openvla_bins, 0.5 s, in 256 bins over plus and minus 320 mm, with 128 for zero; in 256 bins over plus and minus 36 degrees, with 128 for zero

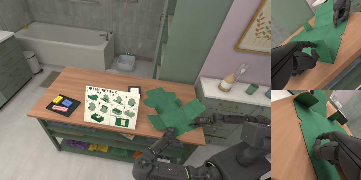R 508 311 1275, -20 66 72, -92 -38 9, 0, tips 27 65 80, 23 94 101, 5 34 54, -8 31 50, -19 32 46. L 278 345 1154, 10 63 77, -30 76 -58, 0, tips 27 -65 79, 31 -99 99, 5 -34 54, -8 -32 49, -18 -31 46. Base. Camera 1074, 8 -71 -70

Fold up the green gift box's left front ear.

128 125 126 128 128 128 0 128 128 128 128 127 128 128 128 128 128 128 128 128 128 128 136 136 142 115 108 145 0 128 128 128 126 130 129 128 128 128 128 128 128 128 128 128 128 128 128
